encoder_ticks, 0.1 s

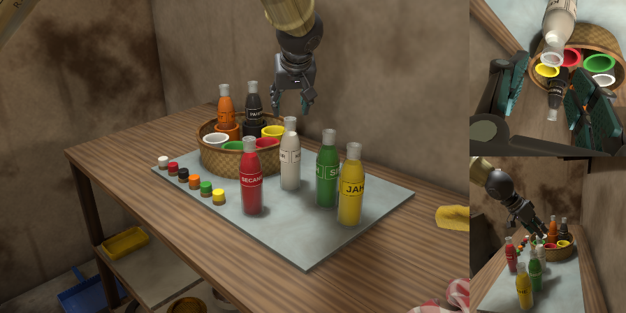R joints 140 17 13 96 12 -23 -60, 884 -166 243, 41 41 -82, -71 71 0, 54. Torso joints 589. Camera 142 -732 581, 62 64 -45, 69 -72 -6
3642,2244,2199,3140,2183,1791,1363,54,589

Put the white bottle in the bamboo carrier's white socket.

3636,2243,2201,3137,2183,1794,1362,54,589
